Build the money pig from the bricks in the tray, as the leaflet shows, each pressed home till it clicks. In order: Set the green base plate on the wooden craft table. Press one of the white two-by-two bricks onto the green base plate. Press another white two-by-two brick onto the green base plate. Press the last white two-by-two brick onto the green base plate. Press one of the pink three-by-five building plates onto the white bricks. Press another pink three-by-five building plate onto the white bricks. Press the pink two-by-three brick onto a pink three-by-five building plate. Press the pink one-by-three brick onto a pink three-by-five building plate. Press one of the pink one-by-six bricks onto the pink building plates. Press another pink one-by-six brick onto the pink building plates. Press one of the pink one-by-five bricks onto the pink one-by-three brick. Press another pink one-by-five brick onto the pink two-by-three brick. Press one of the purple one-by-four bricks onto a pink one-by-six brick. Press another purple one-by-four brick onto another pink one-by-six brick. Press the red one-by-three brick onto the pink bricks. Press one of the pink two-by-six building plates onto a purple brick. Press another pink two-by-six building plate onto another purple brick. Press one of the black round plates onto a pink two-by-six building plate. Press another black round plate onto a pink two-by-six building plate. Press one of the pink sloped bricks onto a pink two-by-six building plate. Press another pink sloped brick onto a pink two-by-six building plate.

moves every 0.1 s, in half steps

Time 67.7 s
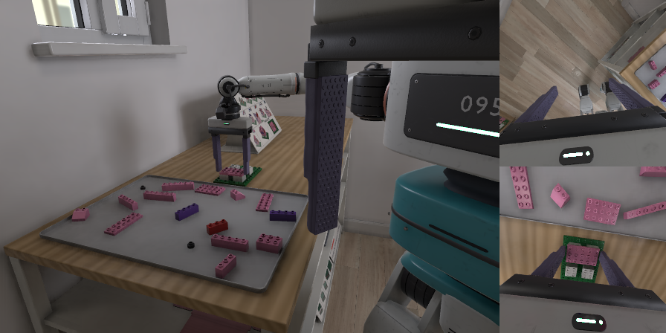C520 R484592486499600500407499536086e560526490 L524538292500600500451500587128e581496249

R467478458e459502495
R449490436500502500500
R443502427500504500500
R449508436
R464512454500502500500
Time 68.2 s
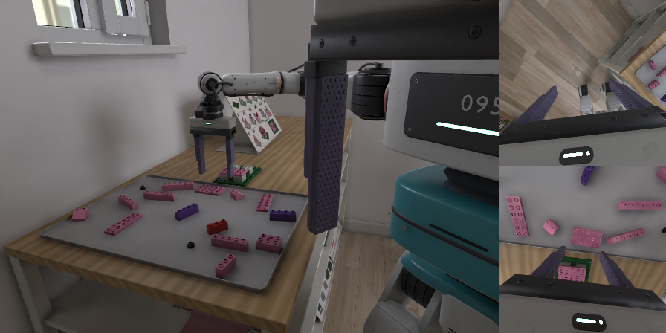C520 R472590470500600500407500538086e545526488 L524538292500600500451500587128e581496249

R478512474500502500500
hold
R499500497
hold
R500500500
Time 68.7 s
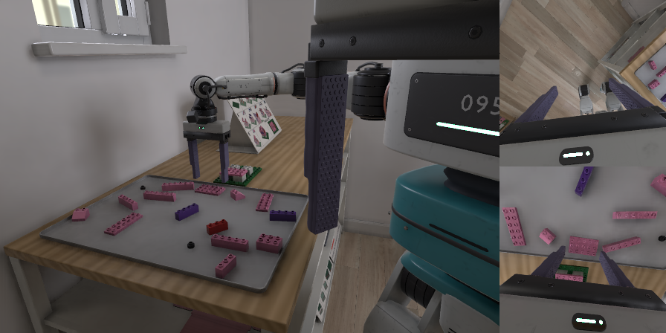C520 R469591467500600500408500538086e541525487 L524538292500600500452500587128e581496249

hold
hold
R501500503
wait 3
R500500500500500500503
R500500500500500500503
R500508500500500500503
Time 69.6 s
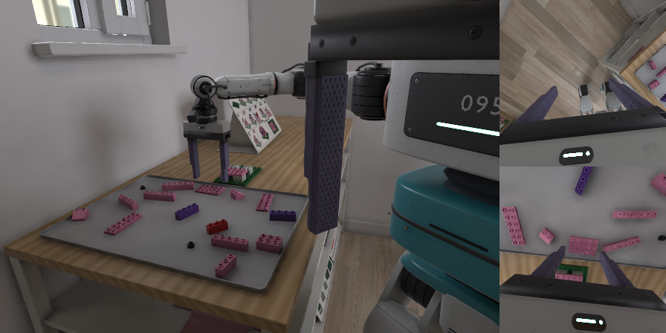C520 R469591467500600500408500538086e542525487 L524538292500600500451500587128e581496249

R500522500500500500503
R500532500500500500494
R500534500
R500526500
R501516498
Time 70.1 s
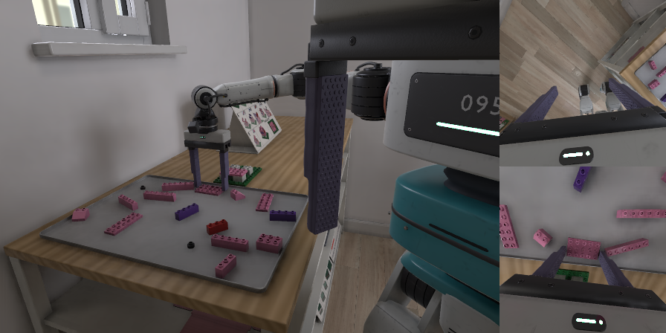C520 R469599467500600500408500538083e541525487 L524538292500600500451500587128e581496249

R500508500
hold
R500500500
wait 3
R500500500500500500460
R500500500500500500460
R500500500500500500460
